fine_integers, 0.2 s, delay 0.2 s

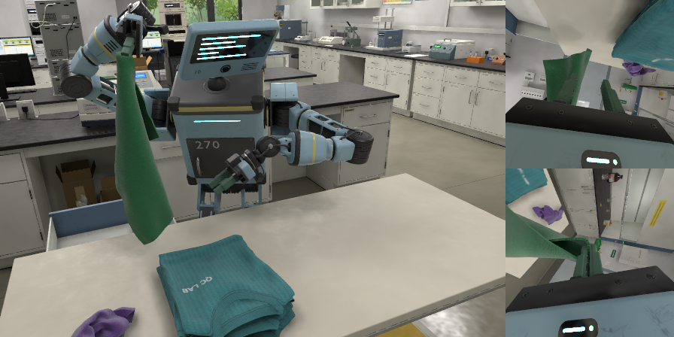R 470 -193 1409, 90 3 -44, 42 25 87, 3. L 455 24 1003, 36 -78 -50, 90 43 -1, 44. Base. Camera 1576 210 1516, -93 -6 -37, -5 100 -3
47030,-19337,140890,12864,17024,8387,280,45469,2430,100328,11591,18375,-6791,4432,0,0,0

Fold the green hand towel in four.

46442,-18712,140885,15765,15094,8980,172,45468,2435,100314,11594,18375,-6787,4432,-6,-10,1
